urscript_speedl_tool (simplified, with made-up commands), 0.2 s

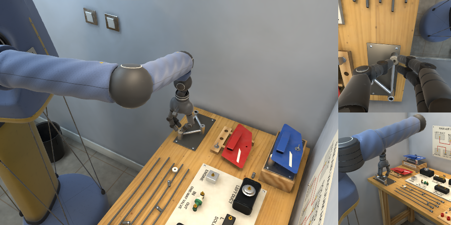R 59 988 1012, 0 100 1, -88 -1 48, 8, tips 0 -15 176, 15 15 177, -15 14 178. Base. Camera 1067, 0 66 75, 100 0 0

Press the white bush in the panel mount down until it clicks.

speedl(in_tool([0.001, -0.001, 0.028, 0.00, 0.00, 0.00]), a=5)
rq_move(255)
set_thumb([0.000, 0.012, 0.000])
set_index([0.000, -0.012, 0.000])
set_middle([0.000, -0.016, 0.000])
set_base([0.000, 0.000, 0.00])
